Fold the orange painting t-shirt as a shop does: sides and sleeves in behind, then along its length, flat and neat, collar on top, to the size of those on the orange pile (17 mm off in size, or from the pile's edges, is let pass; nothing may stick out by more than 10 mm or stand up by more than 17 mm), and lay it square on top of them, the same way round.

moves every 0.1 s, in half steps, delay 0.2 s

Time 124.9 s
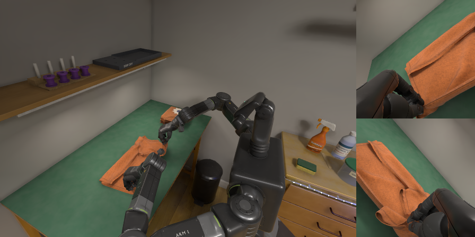C531 R493662456498600501401498513000t514543624i522551626m504550625r488547622l472549609e578613505 L465674389498600501594502466000t514460625i522450626m506451626r487453622l472451609e485630300

R451500519502528500500 L481498505
R451502519500528500500 L481500505
R451506517500528502500 L483502506500500502500
R455512516502530502500 L483502506
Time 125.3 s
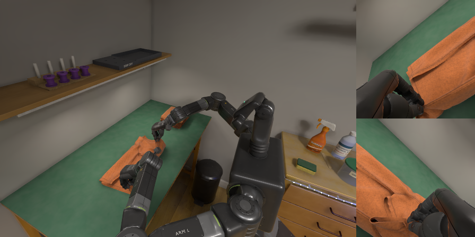C531 R483662459498600502405497531000t515543624i522551626m504550625r488547622l472549609e571613501 L461674390497600501594503466000t514460625i522450626m506451626r487453622l472451609e485629301

R458516514502528502500 L485504506502500502500
R460516514502528502500e460502472 L485504506
R464518513502526502500e463502473 L487506506
R468520512500526502500 L489506505
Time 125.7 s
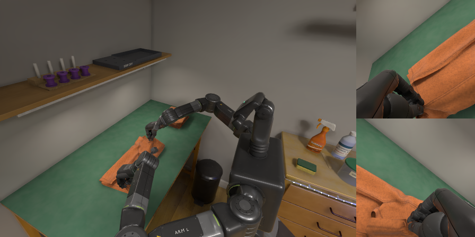C531 R472665463497600503414496551000t515543624i522552626m504550625r488547622l472549609e561614495 L457675391496600501594504467000t514460625i522450626m506451626r487453622l472451609e484630302

R472524510500524502500 L489508505
R474524511502524502500 L492508503500500502500
R477524509502522502500 L492506503
R481522507500522502500 L494506501
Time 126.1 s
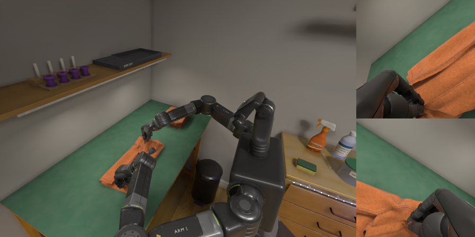C531 R466670466497600503425495566000t515543624i522552626m504550625r488547622l472549609e554616490 L454677392496600501594504466000t514460625i522450626m506451626r487453622l472451609e484631304

R485520506500520502500 L495506503
R489518505502518500500 L498506502
R492518503502516500500 L498504502
R494516501500514502500 L498502500
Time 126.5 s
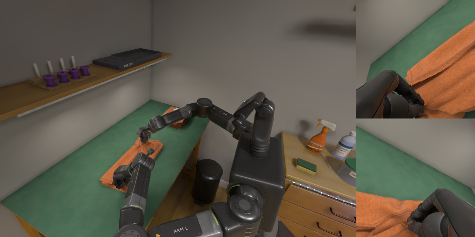C531 R462675467497600504435495576000t515544624i522552626m504550625r488547622l472549609e549618486 L453679393496600501594505466000t514460625i522450626m506451626r487453622l472451609e484632304

R498508502 L500500502
hold
L502498500
R502498500
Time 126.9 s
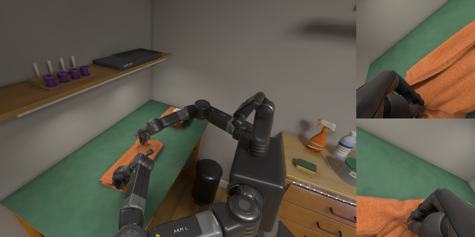C531 R461678467496600504440495579000t515544624i522552626m504550625r488547622l472549609e547620484 L452680393496600501594505466000t514460625i522450626m506451626r487453622l472451609e484632304

hold
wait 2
R500500500500502500500 L500498502502500502500
R498502502500504500500 L496500501
R498504502502506500500 L494504503
